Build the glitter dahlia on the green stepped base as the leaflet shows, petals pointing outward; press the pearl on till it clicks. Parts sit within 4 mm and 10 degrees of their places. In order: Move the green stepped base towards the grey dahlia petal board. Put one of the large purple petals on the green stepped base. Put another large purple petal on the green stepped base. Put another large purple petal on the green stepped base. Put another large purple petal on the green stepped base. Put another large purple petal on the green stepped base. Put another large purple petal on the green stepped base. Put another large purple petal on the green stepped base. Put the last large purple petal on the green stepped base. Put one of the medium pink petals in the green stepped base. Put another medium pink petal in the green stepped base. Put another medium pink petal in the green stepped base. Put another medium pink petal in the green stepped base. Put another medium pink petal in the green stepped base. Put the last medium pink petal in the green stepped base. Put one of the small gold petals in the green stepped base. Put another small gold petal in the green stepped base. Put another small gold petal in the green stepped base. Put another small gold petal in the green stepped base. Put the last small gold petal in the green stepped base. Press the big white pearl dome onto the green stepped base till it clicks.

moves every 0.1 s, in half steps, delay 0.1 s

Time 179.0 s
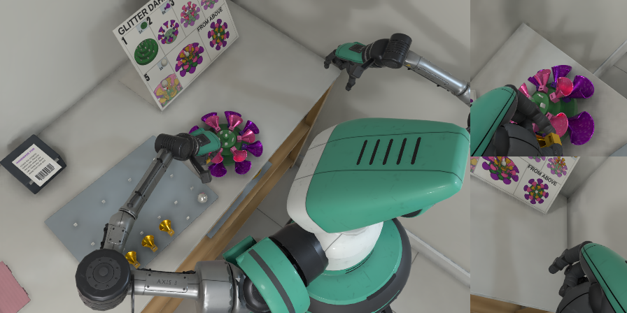C563 R590726430501600500440500580052t515501625i515592626m506543574r490540566l478539559e680706385 L503758383496600503424499435001t515465624i516441625m506456567r490459559l479460553e456695291

L541504620506506504500m500500497r500499498l500499498e528494624
L533506597507506501500e529504597
L520512561
L508516531m500499498r499499499l500499499
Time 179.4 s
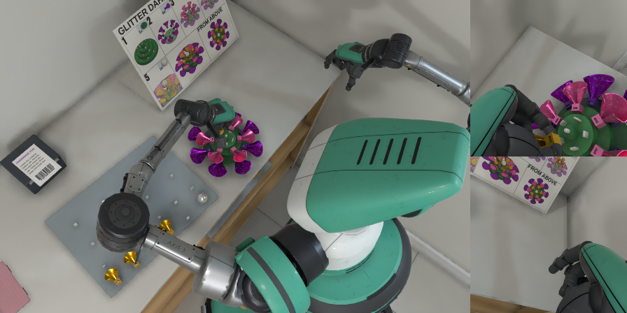C563 R590726431501600500440500580052t515501625i515592626m506543574r490540566l478539559e680707385 L511760404495600505422500438001t515465624i516441625m506456564r490458557l478459552e461695312

L501518511
L499518503
L500514500
L498510501
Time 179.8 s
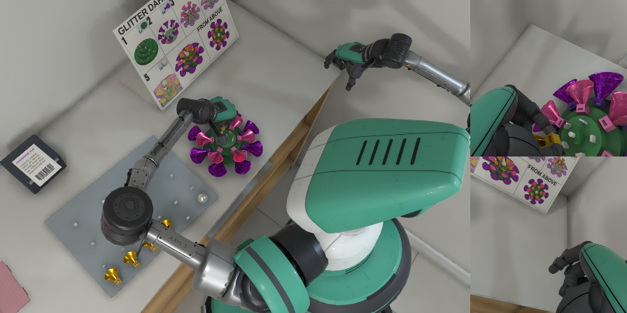C563 R590726430501600500440500580052t515501625i515592626m506543574r490540566l478539559e680707385 L511763405495600506422500437002t515465624i516441625m507455562r490458556l478458551e462696313

hold
hold
hold
L500502500
L500504500500498500500
